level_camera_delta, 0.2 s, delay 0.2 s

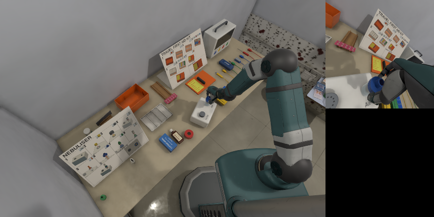R 313 955 625, 0 100 0, -21 0 98, 31, tips 16 13 125, 15 74 125, 6 44 70. Base. Camera 1904, 1 87 50, 100 -1 0

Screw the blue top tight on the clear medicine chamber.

R500500500500500500485t483513500i517488499m500500500
